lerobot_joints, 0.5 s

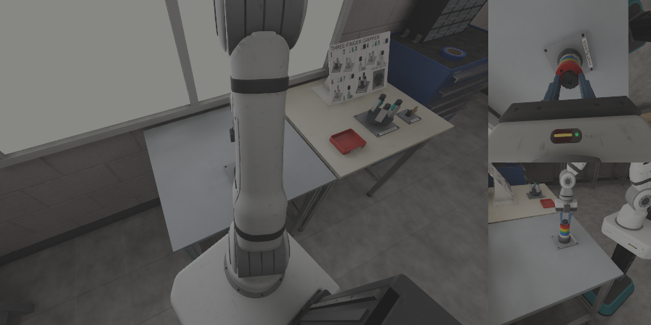R joints 35 18 132 0 30 85, 373 -217 147, 1 0 -100, -87 50 -1, 34. Torso joints 532. Camera -20 103 755, 46 -38 -80, -64 -77 0
{"j1.pos": 34.9, "j2.pos": 18.0, "j3.pos": 131.6, "j4.pos": 0.4, "j5.pos": 30.1, "j6.pos": 84.7, "grip.pos": 31, "t1.pos": 531.8}

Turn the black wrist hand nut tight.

{"j1.pos": 34.9, "j2.pos": 17.9, "j3.pos": 131.3, "j4.pos": 0.4, "j5.pos": 30.9, "j6.pos": 84.9, "grip.pos": 45, "t1.pos": 531.9}
